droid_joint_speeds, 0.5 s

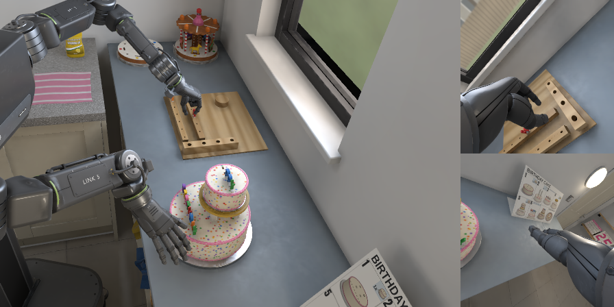R joints 111 39 -122 111 60 -73 105, 545 -178 1131, 0 0 -100, 90 -43 0, 26, tips 58 74 72, 27 109 92, 5 116 97, -17 109 93, -38 93 80. L joints 102 77 -124 110 44 -54 78, 504 414 1057, 1 2 -100, -91 -41 -2, 11, tips 13 -23 105, 13 -55 105, 6 -37 62, -8 -33 55, -18 -33 50. Torso joints 880. Base. Camera 678 -719 1909, -1 75 -67, 98 12 12

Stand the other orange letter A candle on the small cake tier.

[0.00, 0.00, 0.00, 0.00, 0.00, 0.00, 0.00, 0.67, 0.000, 0.000, 0.000, 0.000, 0.000, 0.000, 0.000, 0.000, 0.000, 0.000, 0.000, 0.000, 0.000, 0.000, 0.000, -0.14, 0.43, 0.02, -0.32, 0.22, 0.50, -0.64, 0.86, 0.000, 0.000, 0.000, 0.000, 0.000, 0.000, 0.000, 0.000, 0.000, 0.000, 0.000, 0.000, 0.000, 0.000, 0.000, 0.000, 0.000, 0.000, 0.000]
